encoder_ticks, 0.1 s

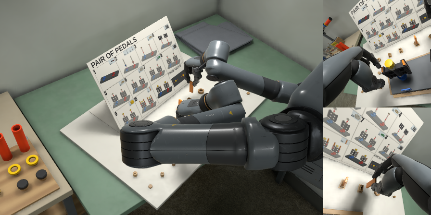R joints 16 15 -27 105 -7 -86 48, 579 -154 120, 0 0 -100, 96 -28 0, 3, tips 16 33 123, 25 60 125, 6 45 63, -13 42 57. L joints 71 55 -98 139 29 -93 124, 427 65 158, 1 1 -100, -96 -27 -1, 18, tips 17 -23 123, 26 -70 125, 6 -43 75, -13 -40 67. Torso joints 718. Base. Camera -34 740 1045, 46 -54 -71, -75 -66 0
2224,2214,1740,3240,1968,1068,2596,3,16,33,123,25,60,125,6,45,63,-13,42,57,2855,2671,930,3632,2377,994,3459,18,17,-23,123,26,-70,125,6,-43,75,-13,-40,67,718,0,0,2048

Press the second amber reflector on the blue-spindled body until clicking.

2236,2199,1730,3257,1954,1034,2606,0,19,40,121,24,52,123,6,45,63,-13,43,57,2861,2720,927,3657,2360,1040,3407,31,16,-14,123,26,-79,125,6,-43,75,-13,-40,66,718,0,0,2048
